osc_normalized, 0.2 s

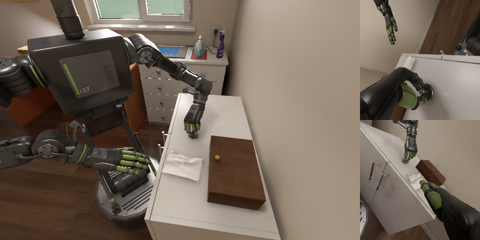R 344 -62 85, 5 10 -99, 42 90 11, 29, tips 55 104 74, 26 143 97, 5 153 102, -18 145 98, -40 123 86. L 315 309 30, 24 5 -97, -22 98 0, 16, tips 15 -32 125, 24 -63 125, 6 -62 126, -10 -40 66, -21 -39 60. Camera 726 -80 581, -61 46 -65, 60 80 -1

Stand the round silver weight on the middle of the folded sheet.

[0.000, 0.000, 0.000, 0.000, 0.000, 0.000, 0.39, 0.000, 0.000, 0.000, 0.000, 0.000, 0.000, 0.000, 0.000, 0.000, 0.000, 0.000, 0.000, 0.000, 0.000, 0.000, 0.000, 0.000, 0.000, 0.000, 0.000, 0.000, 0.75, 0.003, -0.003, -0.008, -0.003, -0.006, 0.001, 0.000, -0.009, -0.008, 0.000, 0.000, 0.000, -0.001, 0.000, -0.006]
